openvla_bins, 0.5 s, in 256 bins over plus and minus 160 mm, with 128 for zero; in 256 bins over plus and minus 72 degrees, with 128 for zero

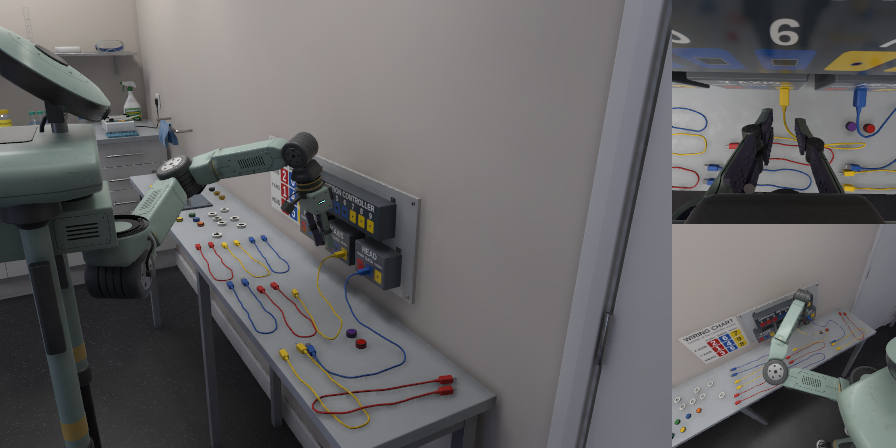R -27 39 1373, 23 86 46, 50 30 -81, 28. Base. Camera 678, 1 -94 -34

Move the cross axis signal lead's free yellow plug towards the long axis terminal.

55 132 105 123 70 112 59 128 128 128
